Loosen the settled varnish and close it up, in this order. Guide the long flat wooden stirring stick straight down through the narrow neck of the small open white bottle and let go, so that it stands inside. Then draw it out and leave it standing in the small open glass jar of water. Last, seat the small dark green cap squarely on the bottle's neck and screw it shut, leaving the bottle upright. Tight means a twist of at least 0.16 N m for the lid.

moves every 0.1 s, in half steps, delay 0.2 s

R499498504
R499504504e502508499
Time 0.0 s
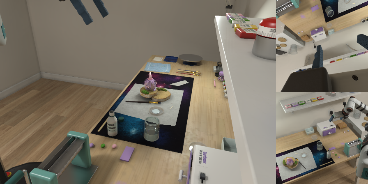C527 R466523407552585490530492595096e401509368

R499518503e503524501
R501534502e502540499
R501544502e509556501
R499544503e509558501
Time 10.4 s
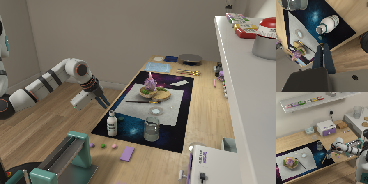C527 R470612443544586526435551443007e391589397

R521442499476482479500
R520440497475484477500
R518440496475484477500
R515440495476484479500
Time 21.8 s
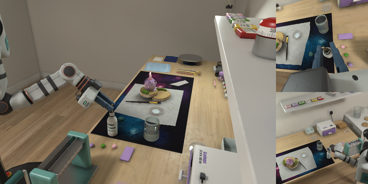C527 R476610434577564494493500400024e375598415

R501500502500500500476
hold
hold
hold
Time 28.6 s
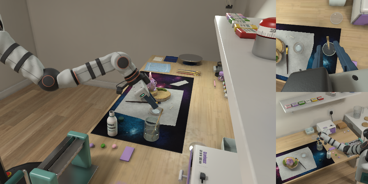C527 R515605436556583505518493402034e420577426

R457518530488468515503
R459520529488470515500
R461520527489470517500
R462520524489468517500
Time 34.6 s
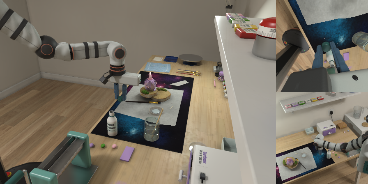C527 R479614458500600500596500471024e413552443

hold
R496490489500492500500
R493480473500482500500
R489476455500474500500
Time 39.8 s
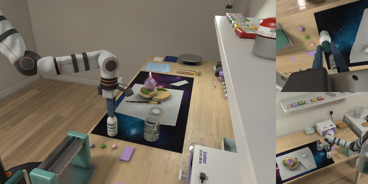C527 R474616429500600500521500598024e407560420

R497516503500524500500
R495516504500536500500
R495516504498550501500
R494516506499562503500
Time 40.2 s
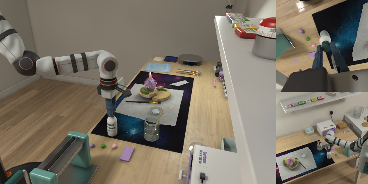C527 R473616429501600501537499593024e406560419

R494516506501572502500
R493516509500578500500
R493516511500580500500
R495516510500582500500
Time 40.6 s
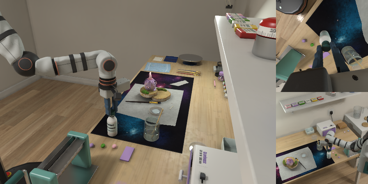C527 R472617430500600501579499562024e405561420

R498516511501582502500
R498516511501580502500
R500516511500580500500
R500516511500582500500
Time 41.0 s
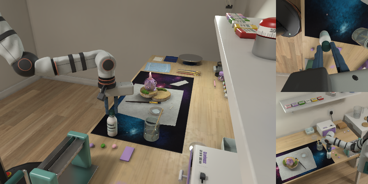C527 R472617432501600501600499505024e405561421

R501516510501582502500
R504516511501580502500
R503516509501580502500
R505516509501580502500
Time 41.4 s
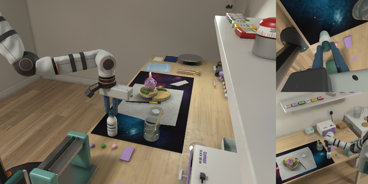C527 R472617434501600500584499446025e405561422

R506516506501582502500
R506516506501582502500
R506516506501580502500
R508516504501580502500
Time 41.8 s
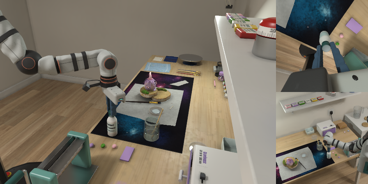C527 R474617435501600500531499405024e407561424

R507516502503580501500
R507516502503582501500
R508516499503582501500
R506516500503580501500
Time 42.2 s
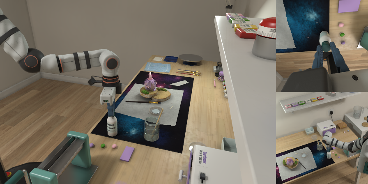C527 R475617435501600499478500403025e408559426

R506518498502580499500
R505518496502580499500
R505518496503574501500
R503518497503568501500
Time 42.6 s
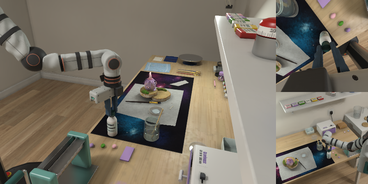C527 R477617434501600499426500433025e410558426

R503520497502558499500
R501520497502550499500
R499520498502544499500
R499520498502540499500
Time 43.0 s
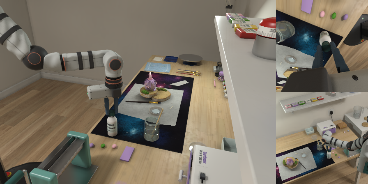C527 R478617433500600499404499472025e411557426

R499520498502536499500
R499520498502534499500
R499520498502534499500
R499520498500534500500
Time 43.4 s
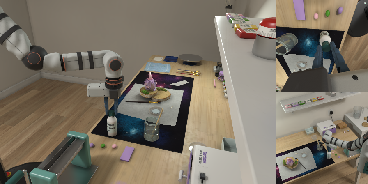C527 R478617432500600500400500499025e411557425

R497520499499532498500
R497520499499530498500
R497520499500526500500
R499520498500520500500
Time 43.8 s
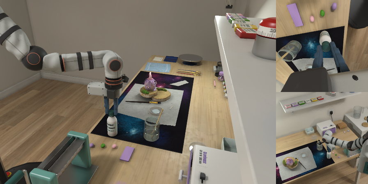C527 R478617431500600499402500521025e411557424

R498520501500512500500
hold
hold
hold
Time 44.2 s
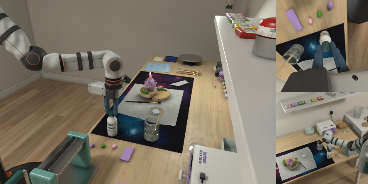C527 R478617431500600500405500530024e411557424

hold
hold
hold
hold
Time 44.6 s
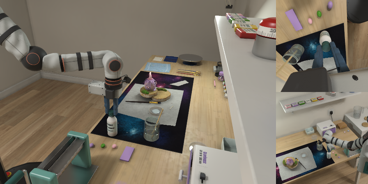C527 R477617431500600500405500530024e411557424

R498508501
R498500501500500500518
R498498501
hold
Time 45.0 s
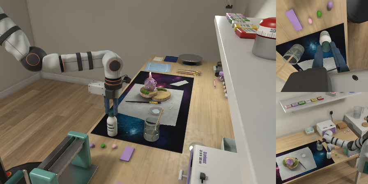C527 R478617431500600500405500530025e410558424

R497496503
R499494503
R502484499
R506472498500500500505
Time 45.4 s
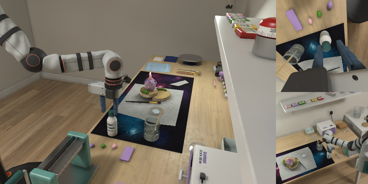C527 R478616431500600500405500530043e410558424

R506454498
R504440499500502500508
R500446500
R498460501
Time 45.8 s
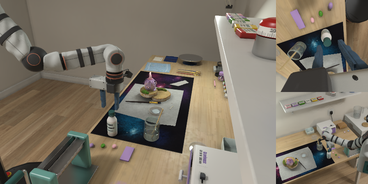C527 R479606431500600500405500531051e412557422

R498478501
hold
hold
hold
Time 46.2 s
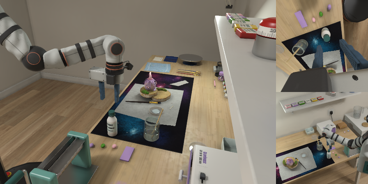C527 R479602430500600500405500531051e413556421

R498498501
hold
hold
hold
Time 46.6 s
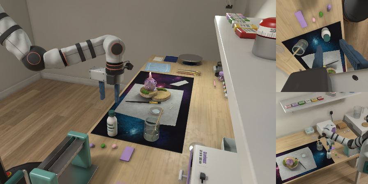C527 R479602430500600500405500531051e413556421

hold
hold
hold
hold
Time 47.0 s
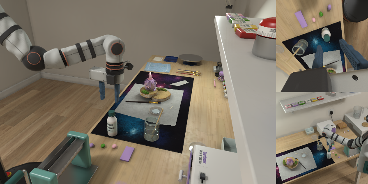C527 R479602430500600500405500531051e413556421

hold
hold
hold
hold
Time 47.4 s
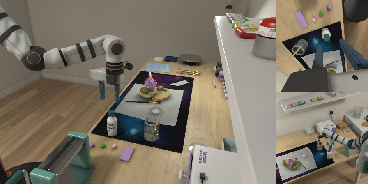C527 R479602430500600500405500531051e413556421

hold
hold
hold
hold
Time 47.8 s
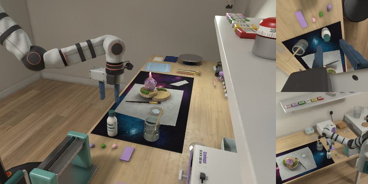C527 R479602430500600500405500531051e413556421

done
